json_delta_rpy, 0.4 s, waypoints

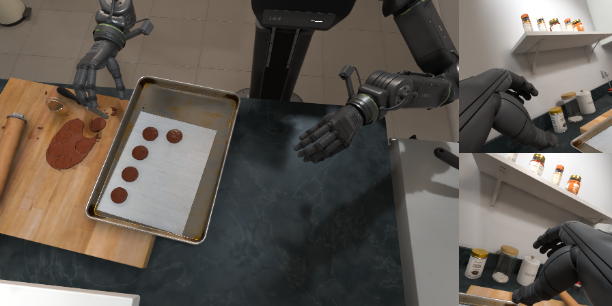R 475 -415 1200, 73 17 -66, 67 -38 64, 64, tips 12 2 105, 18 78 106, 3 79 105, -10 79 102, -23 77 91. L 532 -2 1188, 33 -74 -59, -68 25 -69, 61, tips 13 -5 106, 17 -77 106, 3 -80 105, -10 -78 102, -22 -76 91. Camera 773 -121 1721, -36 -5 -93, -10 100 -1

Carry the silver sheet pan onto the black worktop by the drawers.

{"right": {"position": {"x": -2.7, "y": -28.4, "z": -49.3}, "rotation": {"roll": -22.4, "pitch": 7.7, "yaw": 17.7}, "grip": 0.68, "thumb": {"thumb_x": 0.0, "thumb_y": 0.3, "thumb_z": -0.2}, "index": {"index_x": 0.0, "index_y": -2.7, "index_z": -0.2}, "middle": {"middle_x": 0.0, "middle_y": -5.2, "middle_z": -0.1}, "ring": {"ring_x": 0.0, "ring_y": -3.6, "ring_z": 0.0}, "little": {"little_x": -0.6, "little_y": -1.4, "little_z": 0.8}}, "left": {"position": {"x": 5.3, "y": -58.1, "z": -38.2}, "rotation": {"roll": 15.3, "pitch": -6.3, "yaw": -15.3}, "grip": 0.68, "thumb": {"thumb_x": -0.1, "thumb_y": -4.1, "thumb_z": -1.5}, "index": {"index_x": 0.0, "index_y": 2.6, "index_z": -0.2}, "middle": {"middle_x": 0.0, "middle_y": 3.8, "middle_z": 0.0}, "ring": {"ring_x": 0.0, "ring_y": 3.8, "ring_z": 0.0}, "little": {"little_x": -0.5, "little_y": -0.3, "little_z": 0.3}}}
